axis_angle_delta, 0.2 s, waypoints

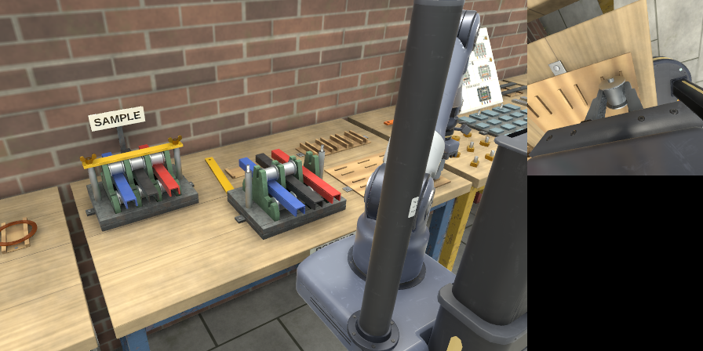R 301 -441 26, 0 0 -100, -100 0 0, 33. Base. Camera -374 558 633, 75 -44 -50, -50 -86 0

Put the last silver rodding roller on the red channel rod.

position: 0.3 0.8 2.3; gripper: 0.0
base: 0.0 0.0 0.0
